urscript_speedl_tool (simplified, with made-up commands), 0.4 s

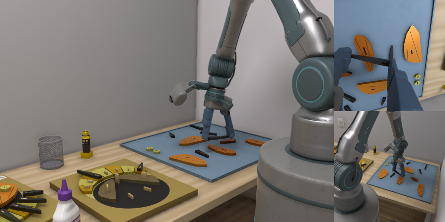R 140 400 1268, -17 98 -4, -94 -18 -30, 83. Base. Camera 472, 0 24 97, 100 0 0

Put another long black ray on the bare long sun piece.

speedl(in_tool([0.079, 0.217, 0.041, 0.00, 0.19, -0.99]), a=5)
rq_move(40)
set_base([0.000, 0.000, 0.000])
